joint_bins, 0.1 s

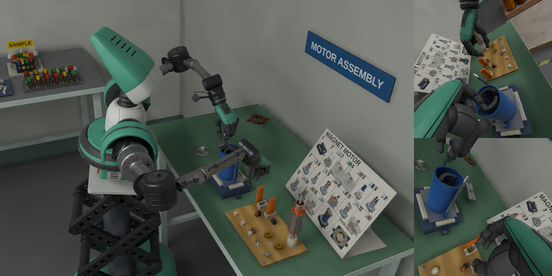R joints -36 105 51 111 115 -56 -22, 480 -255 172, 0 0 -100, 64 77 0, 25, tips 15 27 124, 23 67 126, 6 67 126, -10 40 66, -21 39 59. L joints 117 36 -90 115 -84 64 -155, 415 -28 213, -3 7 -100, -54 84 7, 6, tips 15 -32 125, 16 -61 125, 6 -44 75, -10 -40 66, -22 -39 60. Torso joints 231. Base. Camera 75 -1472 1161, 16 83 -54, 99 -17 3

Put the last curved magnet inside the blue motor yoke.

128 128 128 128 128 128 128 65 128 128 128 128 128 128 128 128 128 128 128 128 128 128 128 129 115 125 115 131 137 125 15 128 128 128 128 128 128 128 128 128 128 128 128 128 128 128 128 128 128 128
